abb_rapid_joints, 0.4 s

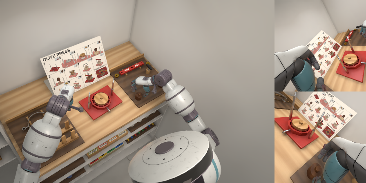R joints 14 44 8 108 54 -77 -12, 591 -457 79, -1 -1 -100, 94 35 -1, 61, tips 22 17 153, 34 98 155, 9 98 154. L joints 55 29 -39 118 43 -82 21, 654 14 260, 15 -10 -98, -80 57 -18, 14, tips 24 -34 134, 26 -83 135, 8 -54 93. Torso joints 558. Base. Camera -51 316 1430, 39 -45 -80, -60 -79 15
T_ROB_R: MoveAbsJ [13.8,43.5,8.0,108.4,54.1,-77.4,-11.9], vmax, fine, tool0;
T_ROB_R: g_MoveTo 60.9;
T_ROB_R: Set_thumb [21.6,16.9,153.2];
T_ROB_R: Set_index [33.9,98.1,154.6];
T_ROB_R: Set_middle [9.0,98.3,154.5];
T_ROB_L: MoveAbsJ [55.0,29.4,-38.8,118.0,42.6,-82.4,21.2], vmax, fine, tool0;
T_ROB_L: g_MoveTo 14.4;
T_ROB_L: Set_thumb [24.3,-33.8,133.8];
T_ROB_L: Set_index [25.8,-83.0,135.1];
T_ROB_L: Set_middle [8.4,-54.3,93.3];
Set_torso [558.1];
Set_base [0.0,0.0,0.0];

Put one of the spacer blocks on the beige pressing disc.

T_ROB_R: MoveAbsJ [12.4,42.4,7.4,106.9,53.1,-74.6,-13.5], vmax, fine, tool0;
T_ROB_R: g_MoveTo 46.5;
T_ROB_R: Set_thumb [21.6,24.2,153.2];
T_ROB_R: Set_index [33.9,89.4,154.7];
T_ROB_R: Set_middle [9.0,89.6,154.4];
T_ROB_L: g_MoveTo 14.7;
T_ROB_L: Set_thumb [24.4,-33.7,133.8];
T_ROB_L: Set_index [25.3,-82.8,135.1];
T_ROB_L: Set_middle [9.1,-54.5,93.1];
Set_base [0.0,-0.2,0.0];
